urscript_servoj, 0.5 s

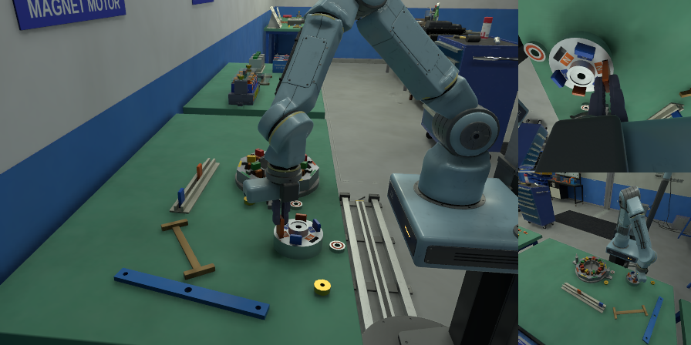R joints -4 40 36 112 -49 47 -63, 471 237 75, 0 0 -100, 92 39 0, 6. Torso joints 542. Base. Camera 450 920 498, 9 -90 -43, -99 -10 1
servoj([-0.0636, 0.6996, 0.6362, 1.9469, -0.8482, 0.8164, -1.0922])
rq_move(232)
set_torso([0.542])
set_base([0.000, 0.000, 0.0000])

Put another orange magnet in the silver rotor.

servoj([-0.0804, 0.7232, 0.6151, 1.9518, -0.8627, 0.7842, -1.0625])
rq_move(255)
